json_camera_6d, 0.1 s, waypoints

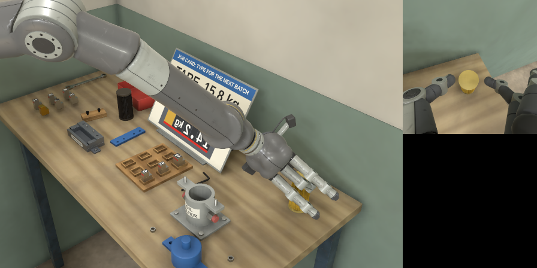R 243 97 1117, 71 42 56, 31 53 -79, 63, tips 0 -44 169, 30 125 157, 0 42 172, -30 124 157. Base. Camera 818, 0 -83 -56
{"arm": {"position": [0.243, 0.097, 1.117], "rotation": [0.630, -0.736, -0.247, 0.307, 0.529, -0.791], "gripper": 0.063, "thumb": [0.000, -0.044, 0.169], "index": [0.030, 0.125, 0.157], "middle": [0.000, 0.042, 0.172], "ring": [-0.030, 0.124, 0.157]}, "base": [0.000, 0.000, 0.000]}

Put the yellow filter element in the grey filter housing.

{"arm": {"position": [0.250, 0.110, 1.128], "rotation": [0.630, -0.738, -0.242, 0.315, 0.527, -0.789], "gripper": 0.063, "thumb": [0.000, -0.044, 0.169], "index": [0.030, 0.125, 0.157], "middle": [0.000, 0.042, 0.172], "ring": [-0.030, 0.123, 0.158]}, "base": [-0.001, 0.000, 0.000]}
